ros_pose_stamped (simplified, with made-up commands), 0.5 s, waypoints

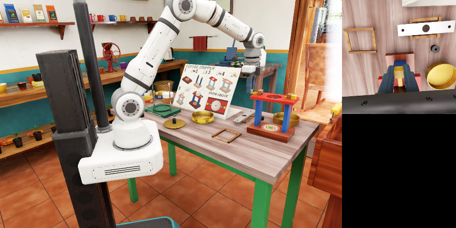R 625 130 196, 0 0 -100, 78 63 0, 17. Base. Camera 127 -784 477, 11 93 -36, 99 -15 -6
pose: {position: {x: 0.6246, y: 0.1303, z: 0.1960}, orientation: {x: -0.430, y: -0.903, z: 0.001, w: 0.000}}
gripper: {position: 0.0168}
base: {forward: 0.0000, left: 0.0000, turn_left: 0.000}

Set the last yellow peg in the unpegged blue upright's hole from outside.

pose: {position: {x: 0.6330, y: 0.1179, z: 0.1958}, orientation: {x: -0.431, y: -0.902, z: 0.001, w: 0.002}}
gripper: {position: 0.0074}
